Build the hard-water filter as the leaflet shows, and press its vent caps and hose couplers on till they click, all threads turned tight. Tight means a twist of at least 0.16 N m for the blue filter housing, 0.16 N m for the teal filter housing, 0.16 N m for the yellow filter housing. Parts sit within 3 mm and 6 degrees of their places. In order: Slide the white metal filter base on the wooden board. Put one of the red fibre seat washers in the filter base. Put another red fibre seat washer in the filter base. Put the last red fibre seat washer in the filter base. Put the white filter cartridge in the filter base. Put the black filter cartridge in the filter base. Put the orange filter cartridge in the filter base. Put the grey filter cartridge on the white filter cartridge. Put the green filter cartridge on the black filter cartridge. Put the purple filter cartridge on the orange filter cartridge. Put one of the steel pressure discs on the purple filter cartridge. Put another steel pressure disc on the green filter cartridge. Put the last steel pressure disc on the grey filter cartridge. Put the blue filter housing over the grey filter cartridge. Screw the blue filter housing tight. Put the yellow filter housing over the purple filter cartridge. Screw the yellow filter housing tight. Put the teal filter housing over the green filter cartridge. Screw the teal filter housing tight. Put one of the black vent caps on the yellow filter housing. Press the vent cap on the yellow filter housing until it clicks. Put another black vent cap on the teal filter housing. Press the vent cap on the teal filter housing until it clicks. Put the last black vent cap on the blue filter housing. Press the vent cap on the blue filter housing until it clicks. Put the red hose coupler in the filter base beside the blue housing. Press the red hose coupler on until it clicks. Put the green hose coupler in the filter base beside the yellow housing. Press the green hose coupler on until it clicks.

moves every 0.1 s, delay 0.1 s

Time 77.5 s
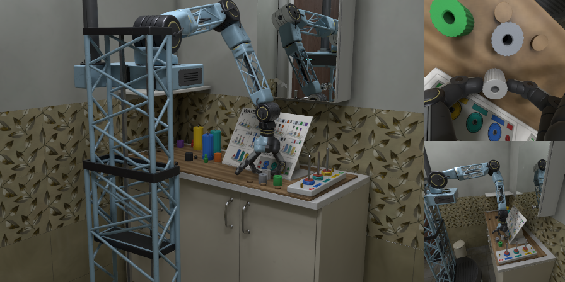C511 R563645791500600500401500515034t500471658i530625657m500528661r470625657e514474817

Rt500503498i500493506m500491496r500493506
Rt500505497i500493506m500490495r500493506
Ri500492506m500492497r500492506
Rt500506498i500492506m500491497r500492506
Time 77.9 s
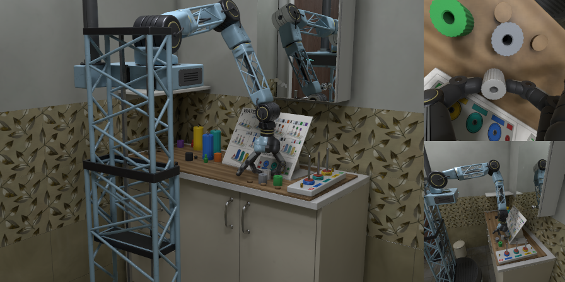C511 R563645791500600500401500515032t500470657i530618662m500526659r470619662e514474817

Ri500492506r500492506
Ri500492505r500492505
Rt500506498i500492505r500492505
R500499500i500492505r500492505
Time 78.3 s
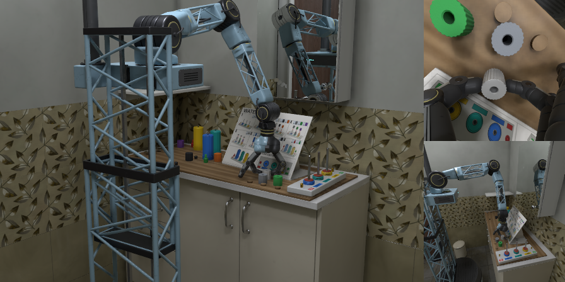C511 R563645791500600500401500515032t500470657i530608669m500526660r470609669e514474817

R501493499500498500500i500492505r500492505
R503485497500495500500i500492504r500493504
R507478492500488500500
R511475487500481500500e503482494
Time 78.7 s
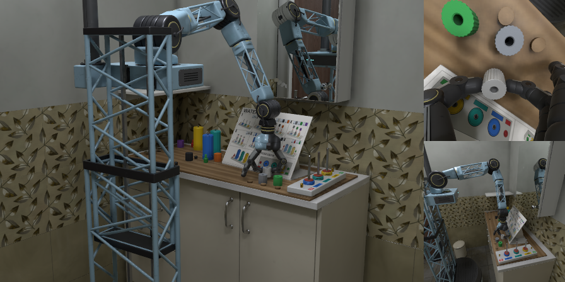C511 R563641791500600500400500510032t500471657i530598675m500526660r470600675e514472817

R515475483500475501500i500497501e505484493
R518476481500471501500e507485492
R518478479500470500500e510486490
R519478479500470500500e512486488
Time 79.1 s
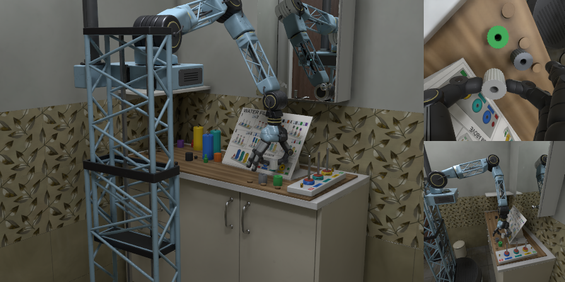C511 R570631783500600500404500472032t500471657i530595676m500526660r470599675e516464814

R519480479500470500500e512487488
R520480480501470500500e513487487
R520480479501470500500
R519480479500470500500
